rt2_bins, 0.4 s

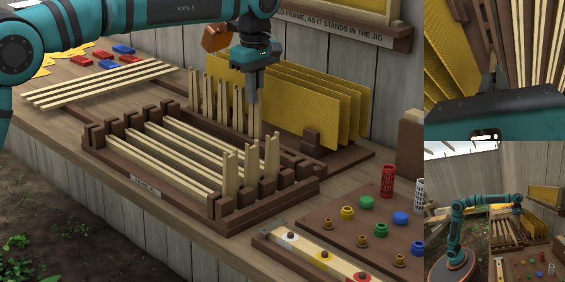R 789 -308 959, 0 0 -100, -96 29 1, 9. Base. Camera -499 -1037 1550, 76 50 -43, 54 -84 -2

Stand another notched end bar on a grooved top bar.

0 113 110 174 128 127 77 255 128 128 128
